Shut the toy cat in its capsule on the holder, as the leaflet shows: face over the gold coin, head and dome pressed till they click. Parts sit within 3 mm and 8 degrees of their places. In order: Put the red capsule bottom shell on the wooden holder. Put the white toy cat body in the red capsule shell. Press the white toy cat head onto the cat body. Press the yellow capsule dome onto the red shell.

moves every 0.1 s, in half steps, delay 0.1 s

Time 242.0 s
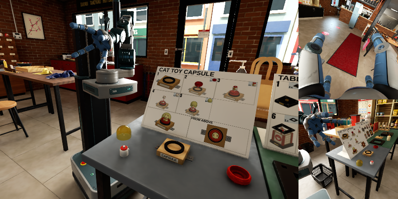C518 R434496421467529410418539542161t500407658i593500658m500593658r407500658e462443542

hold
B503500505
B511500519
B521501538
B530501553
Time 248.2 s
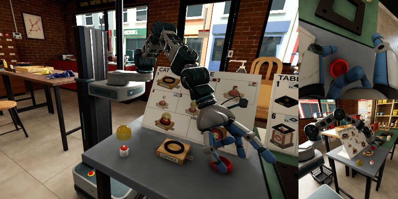C518 R561569338535578448417500444084t500448658i593500658m500552658r524500598e515479429

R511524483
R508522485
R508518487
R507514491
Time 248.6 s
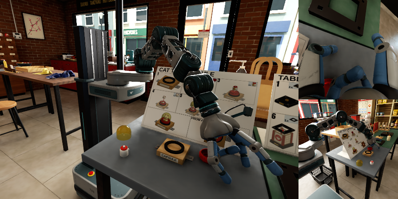C518 R564574335535578448417500444084t500448658i593500658m500552658r524500598e517484425

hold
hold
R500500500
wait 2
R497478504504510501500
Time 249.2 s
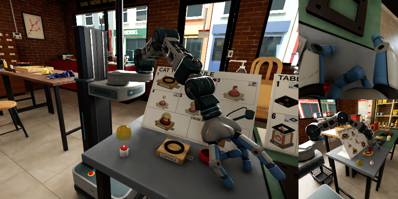C518 R564576334535578448417500444084t500448658i593500658m500552658r524500598e517486423

R494456515508522503500
R481446546509532505500
R463454575511540508500e515446579
R450470592513540506500e506450582
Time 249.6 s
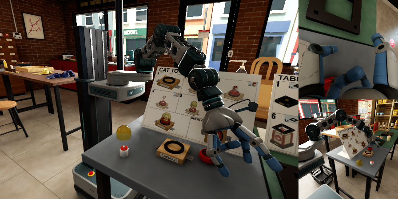C518 R562569338527581448410501456084t500448658i593500658m500552658r524500598e519480429

R450488594513536506500e501456575
R457506570509528505500e503474549
R471516544508520503500e502492529
R485514520506512503500e505500507
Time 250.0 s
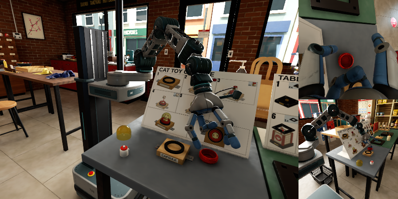C518 R552565356511585449402501479084t500448658i593500658m500552658r524500598e520471444

R493508507e504504501
hold
R500500500500500500500
hold
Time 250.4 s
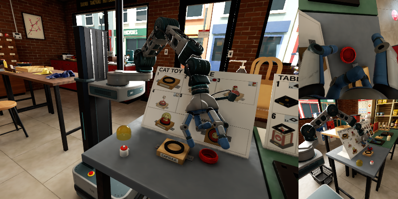C518 R550567358508587451401500484084t500448658i593500658m500552658r524500598e520471445

R501506496
R500520486
R501530480
R503530480
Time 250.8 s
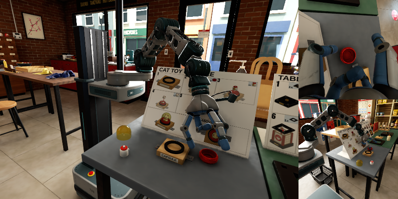C518 R550569357508587451401500484084t500448658i593500658m500552658r524500598e520473444

R502526484
R502522488
R501516490
hold
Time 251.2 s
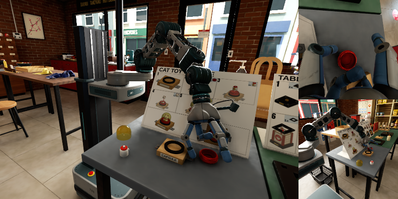C518 R551575353508587451401500484084t500448658i593500658m500552658r524500598e521477439

hold
Rm500501499
hold
Rt500512500
Rt500517500m500490501
Rm500492502
